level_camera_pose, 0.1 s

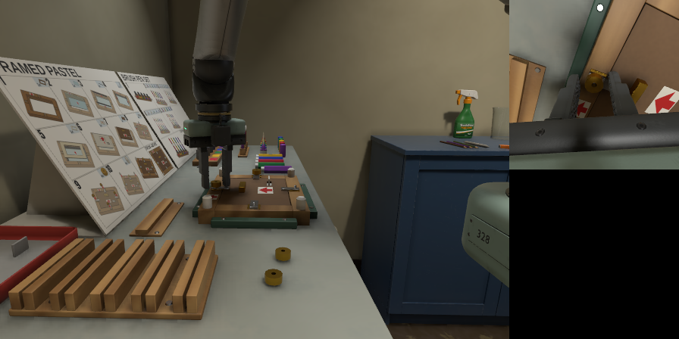R -77 176 632, 0 100 0, 90 0 43, 33. Base. Camera 219, 0 23 97, 100 0 0
R481544408500600500590500543033 B500500500

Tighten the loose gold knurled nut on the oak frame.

R481544408500600500591500543033
